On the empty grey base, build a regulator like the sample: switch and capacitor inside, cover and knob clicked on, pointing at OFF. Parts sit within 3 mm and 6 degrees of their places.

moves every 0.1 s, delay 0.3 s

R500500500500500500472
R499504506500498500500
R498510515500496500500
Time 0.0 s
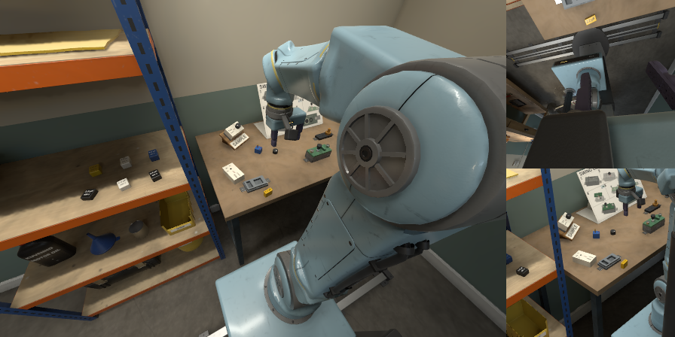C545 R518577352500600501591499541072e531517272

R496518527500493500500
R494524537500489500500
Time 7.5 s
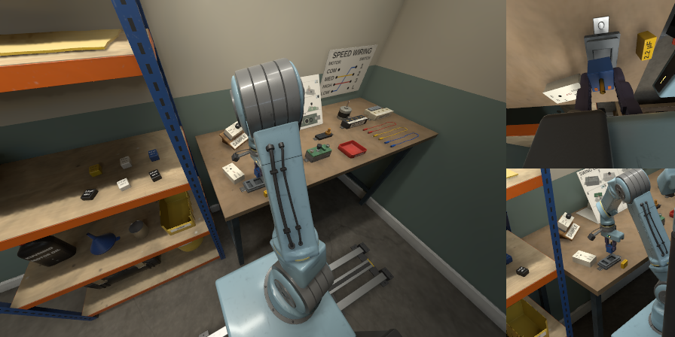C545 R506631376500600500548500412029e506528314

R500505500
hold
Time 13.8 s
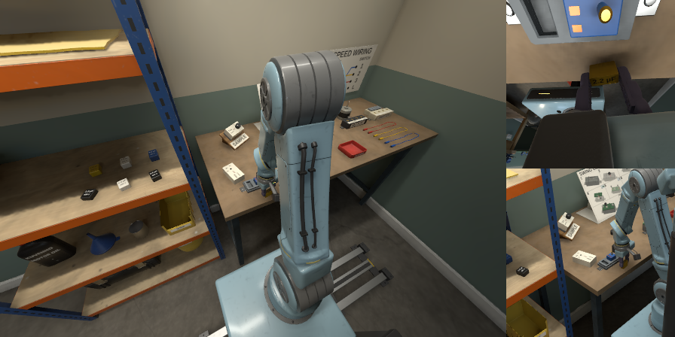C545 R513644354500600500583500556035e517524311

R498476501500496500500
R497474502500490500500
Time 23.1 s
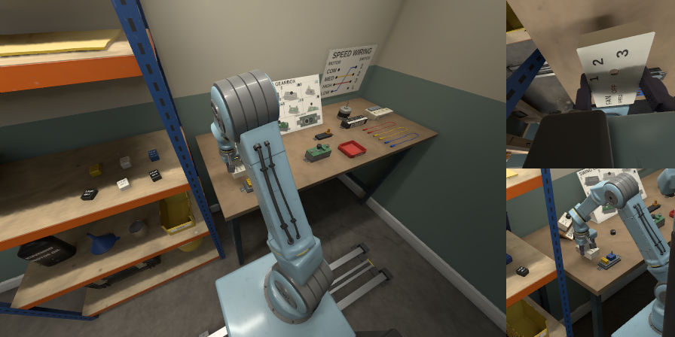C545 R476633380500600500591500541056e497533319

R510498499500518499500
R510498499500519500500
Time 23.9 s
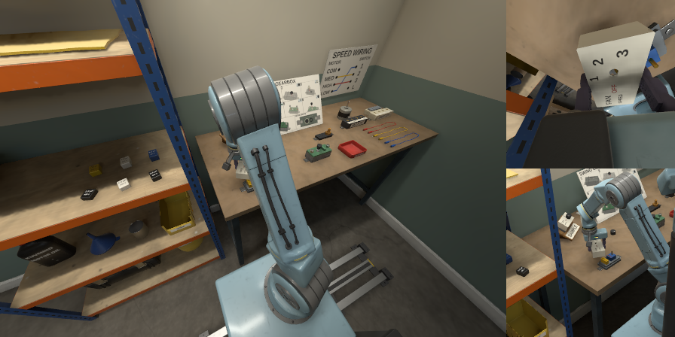C545 R485629379500600500599500484056e498531314

R511498499500518500500
R510498499500518500500
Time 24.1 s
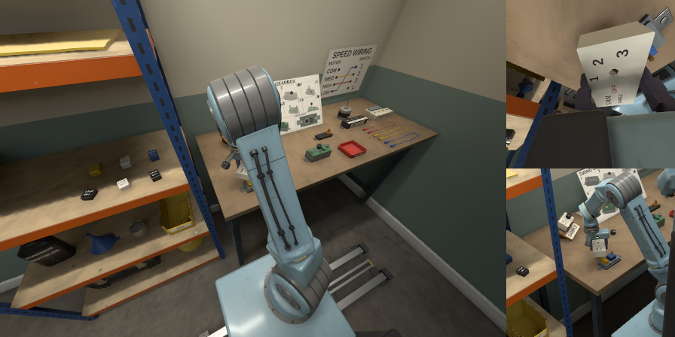C545 R488629378500600500595500470056e498531313

R510498498500519500500
R510498498500519500500
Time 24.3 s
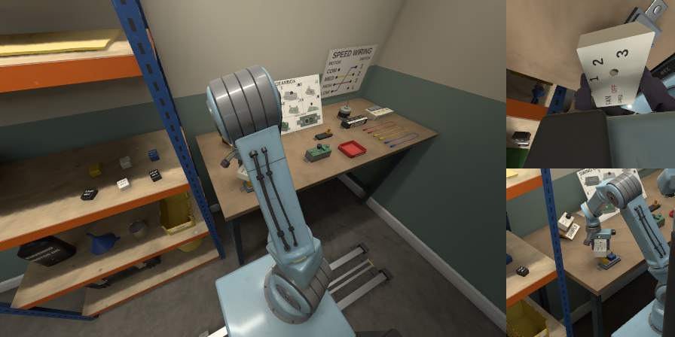C545 R490629378500600500590500457056e498530313

R510499499500519500500
R510500499499518500500
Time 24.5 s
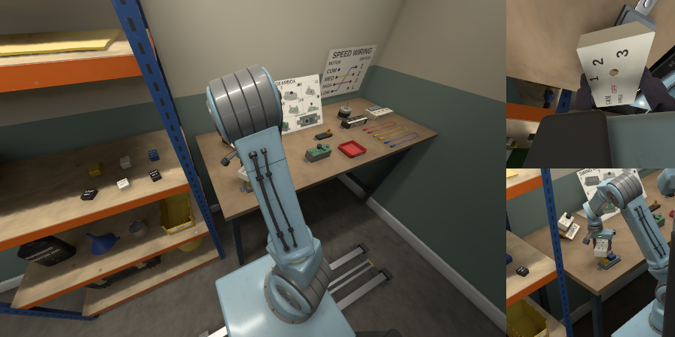C545 R492628378500600500585500447056e498530312

R510501499499518500500
R510503499500518499500
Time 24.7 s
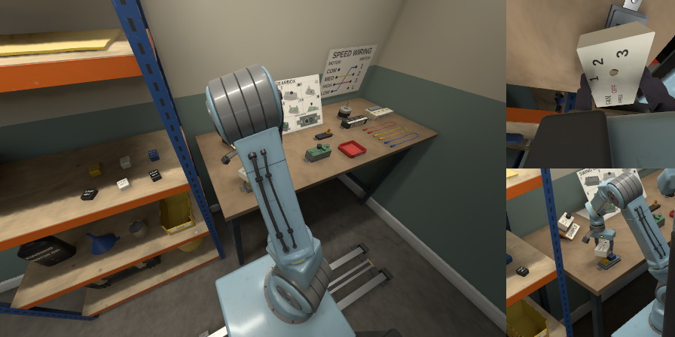C545 R494628377500600500574500433056e498530311

R510505499500517499500
R508509499500514500500
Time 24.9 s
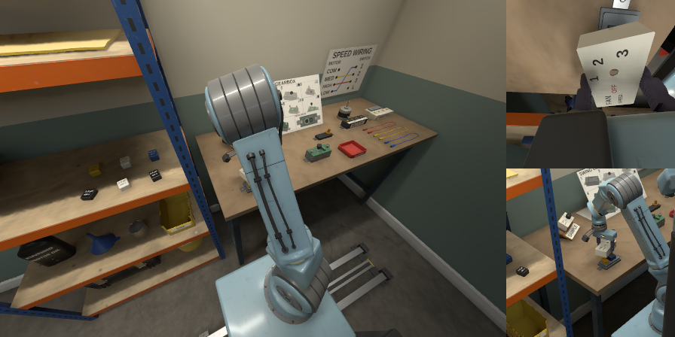C545 R496628377500600500566500425056e498530311

R505513500500510500500
R503513500
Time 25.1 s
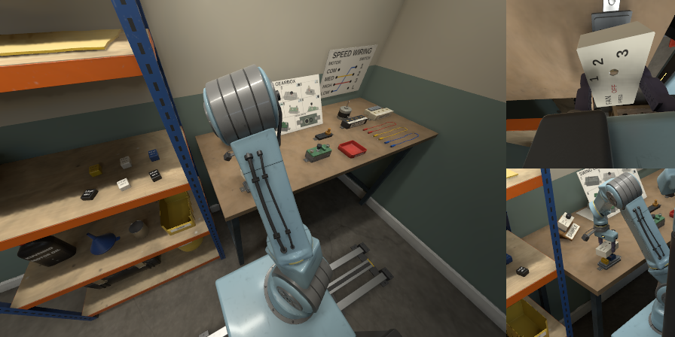C545 R498628377500600500555500417056e497530311

R501510500
R500505500
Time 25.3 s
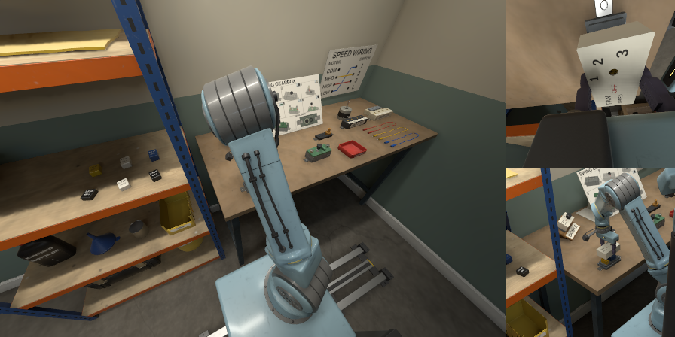C545 R500631377500600500544500410056e496531312

hold
hold
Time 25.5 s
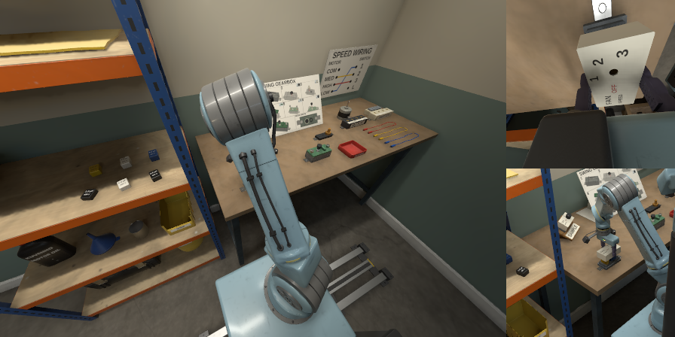C545 R501634377500600500542499409056e495532314

hold
R500504500
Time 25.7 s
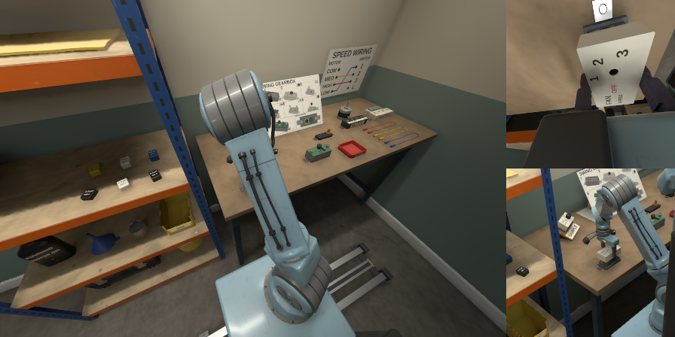C545 R501635377500600500542500409056e494532314

R499509499
R499510499
R500508500
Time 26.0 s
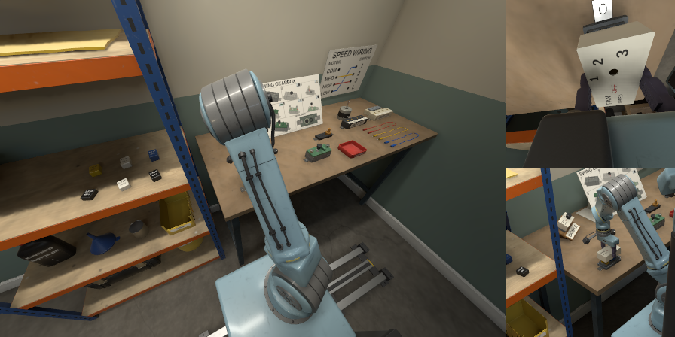C545 R501635377500600500542500409056e494532315

R500507500
R500507500
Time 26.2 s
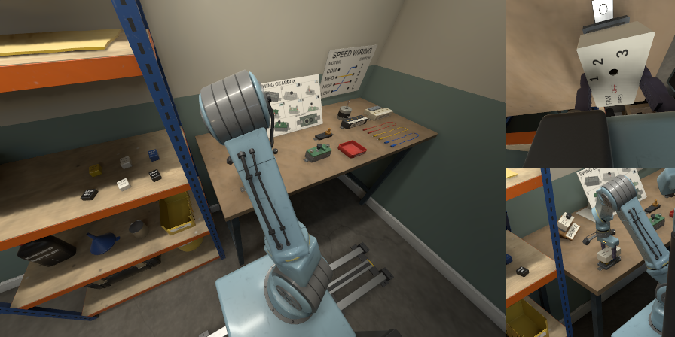C545 R500637377500600500542500409056e494533315

R500507500
R500507500
